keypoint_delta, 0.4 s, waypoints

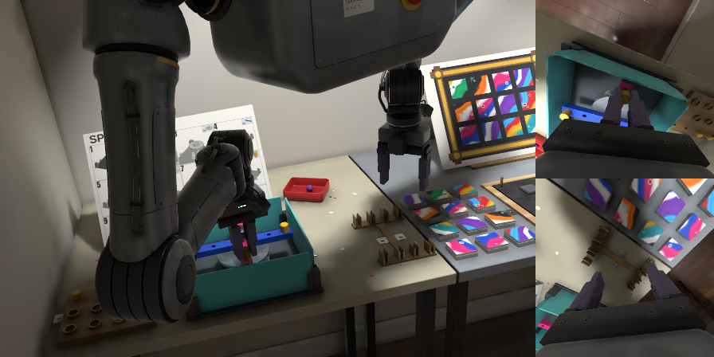R 238 511 1014, 0 100 0, 83 0 -55, 76. L -104 544 850, 0 100 1, -93 0 -37, 16. Base. Camera 645, -5 42 90, 99 11 0

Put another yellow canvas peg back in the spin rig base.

R500500500 L499510500515500506485500494
